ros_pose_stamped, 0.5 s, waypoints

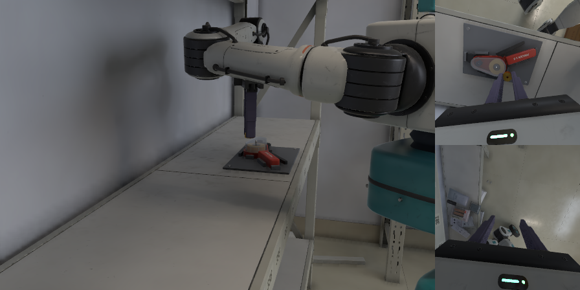R 344 -409 97, 0 -1 -100, -75 -66 0, 71. L 516 87 80, -1 1 -100, -87 50 1, 23. Base. Camera -338 763 303, 81 -54 -23, -56 -83 0
right_pose: {position: {x: 0.3438, y: -0.4091, z: 0.0966}, orientation: {x: 0.910, y: -0.414, z: 0.001, w: 0.002}}
right_gripper: {position: 0.0714}
left_pose: {position: {x: 0.5162, y: 0.0872, z: 0.0804}, orientation: {x: 0.500, y: -0.866, z: -0.005, w: 0.001}}
left_gripper: {position: 0.0231}
base: {forward: 0.0000, left: 0.0000, turn_left: 0.000}

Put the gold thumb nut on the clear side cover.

right_pose: {position: {x: 0.3438, y: -0.4089, z: 0.0967}, orientation: {x: 0.910, y: -0.414, z: 0.001, w: 0.002}}
left_pose: {position: {x: 0.5321, y: 0.0497, z: 0.0700}, orientation: {x: 0.720, y: -0.694, z: 0.002, w: 0.000}}
left_gripper: {position: 0.0000}
